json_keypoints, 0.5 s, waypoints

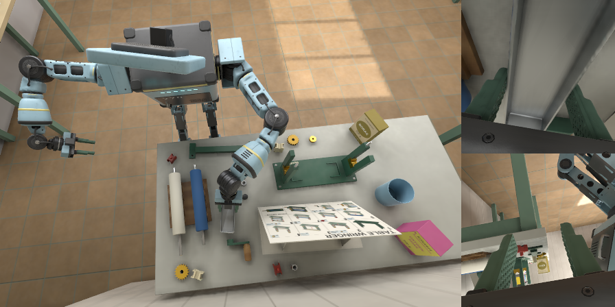R 280 -486 935, -5 77 -64, -100 -7 0, 49. L 655 159 924, 35 -8 -93, 15 99 -3, 61. Base. Camera 808 174 1962, -37 2 -93, 11 99 -2
{"right": {"points": [285.5, -577.5, 1012.3, 313.9, -483.2, 935.5, 245.3, -487.9, 935.2]}, "left": {"points": [613.3, 168.9, 1036.2, 661.3, 199.6, 923.1, 649.1, 119.3, 925.3]}, "base": [0.0, 0.0, 0.000]}

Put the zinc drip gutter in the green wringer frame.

{"right": {"points": [285.1, -577.0, 1012.6, 313.6, -482.8, 935.8, 245.0, -487.5, 935.4]}, "left": {"points": [576.9, 287.7, 1160.3, 609.8, 296.2, 1039.1, 595.5, 223.5, 1053.7]}}
